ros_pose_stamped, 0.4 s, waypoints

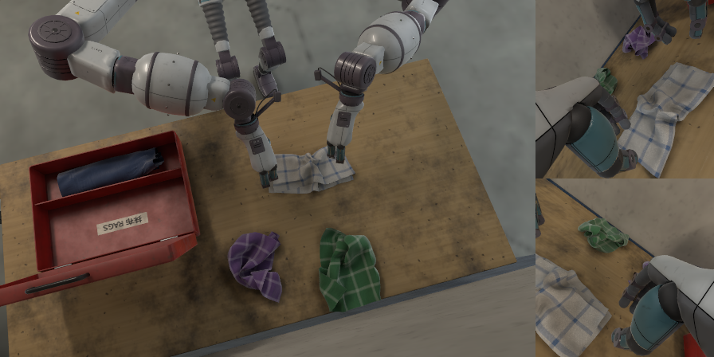R 793 -118 904, 2 -1 -100, 100 -1 2, 36, tips 21 30 153, 30 86 154, 6 86 155. L 790 113 896, 8 11 -99, -86 52 -1, 36, tips 21 -30 153, 30 -86 155, 6 -86 154. Base. Camera 1165 -187 2020, -29 6 -96, 31 95 -4
right_pose: {position: {x: 0.7926, y: -0.1176, z: 0.9043}, orientation: {x: 0.710, y: 0.704, z: 0.006, w: 0.011}}
right_gripper: {position: 0.0358}
right_thumb: {thumb_x: 0.0215, thumb_y: 0.0297, thumb_z: 0.1533}
right_index: {index_x: 0.0299, index_y: 0.0859, index_z: 0.1545}
right_middle: {middle_x: 0.0056, middle_y: 0.0859, middle_z: 0.1545}
left_pose: {position: {x: 0.7905, y: 0.1131, z: 0.8959}, orientation: {x: -0.491, y: 0.869, z: 0.028, w: 0.059}}
left_gripper: {position: 0.0359}
left_thumb: {thumb_x: 0.0212, thumb_y: -0.0296, thumb_z: 0.1530}
left_index: {index_x: 0.0298, index_y: -0.0859, index_z: 0.1548}
left_middle: {middle_x: 0.0058, middle_y: -0.0858, middle_z: 0.1541}
base: {forward: 0.0000, left: 0.0000, turn_left: 0.000}

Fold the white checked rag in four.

right_pose: {position: {x: 0.7935, y: -0.0823, z: 0.8888}, orientation: {x: 0.766, y: 0.643, z: -0.014, w: -0.010}}
right_gripper: {position: 0.0368}
right_thumb: {thumb_x: 0.0215, thumb_y: 0.0293, thumb_z: 0.1536}
right_index: {index_x: 0.0298, index_y: 0.0859, index_z: 0.1551}
right_middle: {middle_x: 0.0057, middle_y: 0.0864, middle_z: 0.1543}
left_pose: {position: {x: 0.8197, y: 0.1490, z: 0.8893}, orientation: {x: -0.677, y: 0.736, z: 0.011, w: -0.010}}
left_gripper: {position: 0.0360}
left_thumb: {thumb_x: 0.0214, thumb_y: -0.0294, thumb_z: 0.1530}
left_middle: {middle_x: 0.0058, middle_y: -0.0859, middle_z: 0.1541}
